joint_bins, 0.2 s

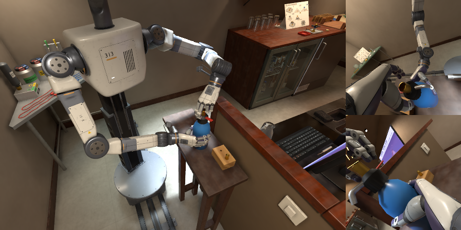R joints 26 7 -84 74 -94 -25 -147, 420 231 109, 0 100 -9, 100 0 0, 88, tips 15 -3 125, 21 102 124, 4 99 126, -12 100 123, -28 105 101. L joints 28 62 -31 118 -88 72 139, 423 225 251, 1 -1 -100, -18 98 -1, 70, tips 15 -5 124, 24 -90 125, 6 -90 125, -10 -40 66, -22 -39 60. Torso joints 844. Base. Camera 812 -323 820, -56 50 -66, 68 73 -3

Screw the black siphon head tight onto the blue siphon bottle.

128 128 128 128 128 128 129 195 128 128 128 128 128 128 128 128 128 128 128 128 128 128 128 123 125 124 123 123 124 123 190 128 128 128 128 128 128 128 128 128 128 128 128 128 128 128 128 128 128 128
